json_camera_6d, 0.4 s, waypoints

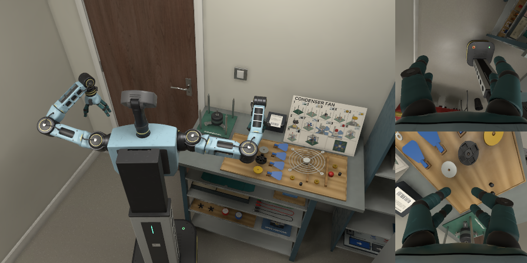R 345 -1 1839, 6 70 71, -82 44 -37, 35, tips 19 -25 131, 19 26 131, -19 26 131, -19 -26 131. L -575 -108 1811, 3 73 68, 100 -1 -3, 112, tips 19 66 131, 19 -66 131, -19 -66 131, -19 66 131. Base. Camera 1457, -4 -73 -69
{"right": {"position": [0.345, -0.001, 1.839], "rotation": [0.574, 0.557, -0.600, -0.816, 0.444, -0.369], "gripper": 0.035, "thumb": [0.019, -0.025, 0.131], "index": [0.019, 0.026, 0.131], "middle": [-0.019, 0.026, 0.131], "ring": [-0.019, -0.026, 0.131]}, "left": {"position": [-0.575, -0.108, 1.811], "rotation": [0.015, -0.685, 0.729, 0.999, -0.015, -0.035], "gripper": 0.112, "thumb": [0.019, 0.066, 0.131], "index": [0.019, -0.066, 0.131], "middle": [-0.019, -0.066, 0.131], "ring": [-0.019, 0.066, 0.131]}, "base": [0.000, 0.000, 0.000]}

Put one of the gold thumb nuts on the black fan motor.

{"right": {"position": [0.450, 0.114, 1.770], "rotation": [0.855, 0.334, -0.398, -0.515, 0.647, -0.563], "gripper": 0.035, "thumb": [0.019, -0.026, 0.131], "index": [0.019, 0.027, 0.132], "middle": [-0.019, 0.026, 0.131], "ring": [-0.019, -0.026, 0.131]}, "left": {"position": [-0.575, -0.108, 1.811], "rotation": [0.015, -0.685, 0.728, 0.999, -0.015, -0.034], "gripper": 0.112, "thumb": [0.019, 0.066, 0.131], "index": [0.019, -0.066, 0.131], "middle": [-0.019, -0.066, 0.131], "ring": [-0.019, 0.066, 0.131]}, "base": [0.000, 0.000, -0.001]}
